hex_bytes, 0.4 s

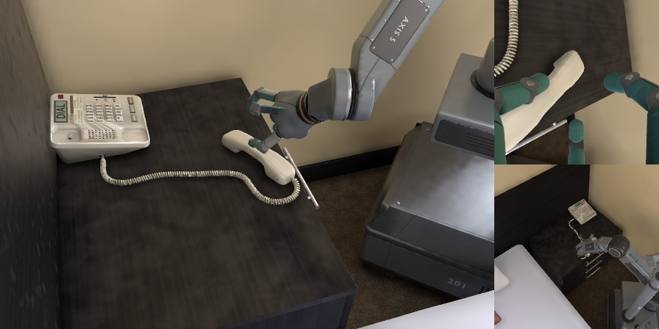R 35 599 767, -52 67 53, 38 -37 84, 64, tips 0 -40 146, 35 20 146, -34 19 146. Camera 815, 1 68 74, 100 -1 0

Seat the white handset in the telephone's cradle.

7F27EE8098008008008C9800800800800800800800800800
